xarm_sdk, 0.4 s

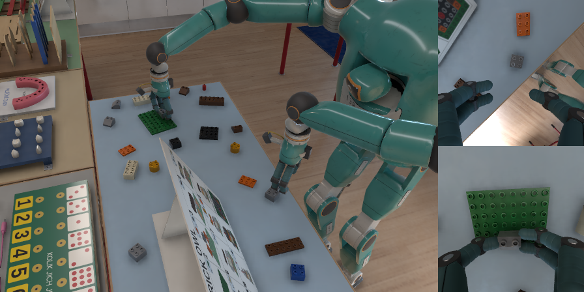R 542 -509 22, 0 2 -100, -3 -100 -2, 26, tips 0 -24 129, 12 19 130, -12 19 130. L 441 28 102, -1 0 -100, -91 -41 1, 56, tips 0 37 134, 12 -36 136, -12 -36 136. Base. Camera 983 489 804, -43 -62 -65, -84 55 3
right.set_servo_cartesian([542.4, -509.3, 21.6, -179.1, 0.0, -1.5])
right.set_gripper_position(173)
right.move_thumb(0.0, -23.7, 128.8)
right.move_index(11.5, 19.1, 129.9)
right.move_middle(-11.5, 18.9, 130.1)
left.set_servo_cartesian([441.2, 28.5, 102.3, 179.6, -0.1, -65.9])
left.set_gripper_position(378)
left.move_thumb(0.0, 37.1, 134.5)
left.move_index(11.5, -36.0, 135.8)
left.move_middle(-11.5, -36.0, 135.8)
base.move(0.0, 0.0, 0.0)

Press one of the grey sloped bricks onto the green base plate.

right.set_servo_cartesian([543.5, -508.9, 18.3, -179.1, 0.0, -1.0])
right.set_gripper_position(73)
right.move_thumb(0.0, -7.1, 120.5)
right.move_index(11.5, 4.6, 123.0)
right.move_middle(-11.5, 4.4, 123.3)
left.set_servo_cartesian([441.0, 28.5, 102.2, 179.6, -0.1, -65.8])
left.set_gripper_position(380)
left.move_thumb(0.0, 37.2, 134.2)
left.move_index(11.5, -35.8, 136.3)
left.move_middle(-11.5, -35.8, 136.3)
